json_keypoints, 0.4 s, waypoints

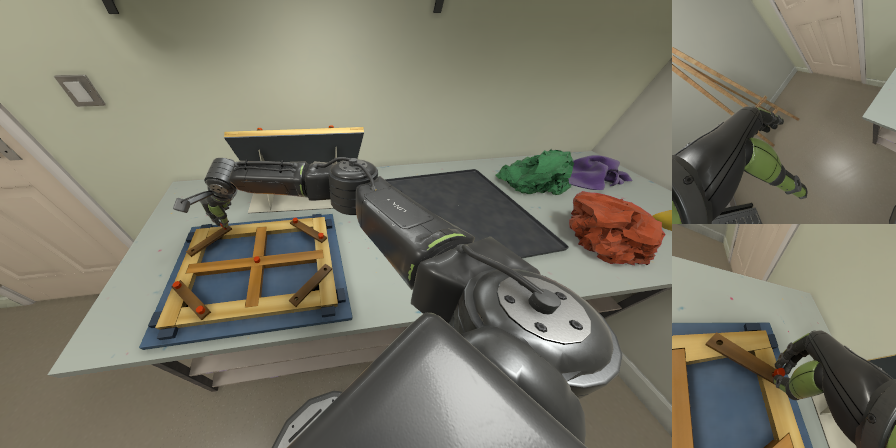R 675 -80 72, 0 -1 -100, 97 25 0, 7, tips 15 37 124, 23 59 125, 6 58 125, -10 43 56, -22 41 51. L 299 449 421, 0 0 -100, -82 -57 0, 96, tips 15 12 123, 21 -106 124, 4 -106 125, -13 -107 122, -28 -104 102. Base. Head -38 45. Camera 86 -49 549, 55 -44 -71, -62 -78 0
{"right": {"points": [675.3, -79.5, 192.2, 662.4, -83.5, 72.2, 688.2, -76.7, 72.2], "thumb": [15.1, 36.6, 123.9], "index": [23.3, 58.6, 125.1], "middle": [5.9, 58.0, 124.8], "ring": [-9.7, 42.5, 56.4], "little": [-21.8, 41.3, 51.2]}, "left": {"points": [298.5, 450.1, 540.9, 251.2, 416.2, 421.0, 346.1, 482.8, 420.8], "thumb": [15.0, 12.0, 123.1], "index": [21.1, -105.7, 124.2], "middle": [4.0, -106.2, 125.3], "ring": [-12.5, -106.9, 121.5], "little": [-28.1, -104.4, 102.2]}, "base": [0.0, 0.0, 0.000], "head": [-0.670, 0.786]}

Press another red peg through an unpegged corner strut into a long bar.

{"right": {"points": [675.1, -78.6, 190.1, 665.6, -81.6, 70.1, 684.9, -76.5, 70.1], "thumb": [16.2, 57.1, 115.4], "index": [21.2, 47.8, 120.9], "middle": [5.5, 47.3, 119.1], "ring": [-9.8, 42.3, 56.4], "little": [-21.2, 40.5, 52.0]}, "left": {"points": [298.4, 450.4, 540.7, 251.2, 416.6, 420.7, 346.1, 483.3, 420.6]}, "base": [-0.1, -0.1, 0.000]}
